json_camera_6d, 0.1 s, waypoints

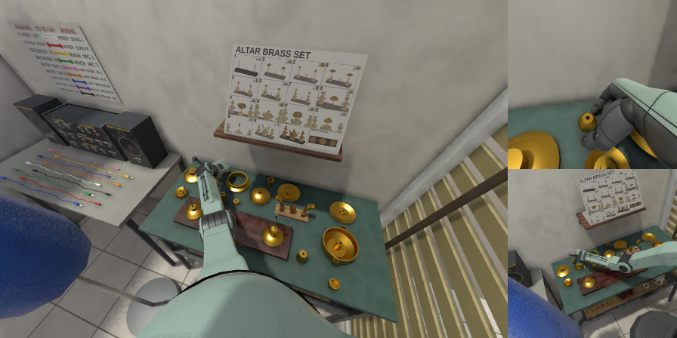R -227 12 1099, -34 33 88, 74 -49 46, 30, tips 20 22 149, 20 89 150, 8 52 90, -13 48 80. Base. Head -12 46. Camera 833, 0 -69 -72
{"arm": {"position": [-0.227, 0.012, 1.099], "rotation": [-0.583, -0.809, 0.077, 0.739, -0.490, 0.462], "gripper": 0.030, "thumb": [0.020, 0.022, 0.149], "index": [0.020, 0.089, 0.150], "middle": [0.008, 0.052, 0.090], "ring": [-0.013, 0.048, 0.080]}, "base": [0.000, 0.000, 0.000], "head": [-0.215, 0.810]}

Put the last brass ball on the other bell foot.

{"arm": {"position": [-0.230, 0.012, 1.103], "rotation": [-0.577, -0.812, 0.089, 0.746, -0.479, 0.463], "gripper": 0.023, "thumb": [0.020, 0.026, 0.149], "index": [0.020, 0.083, 0.150], "middle": [0.008, 0.052, 0.090], "ring": [-0.013, 0.049, 0.080]}, "base": [0.000, 0.000, 0.000], "head": [-0.215, 0.810]}
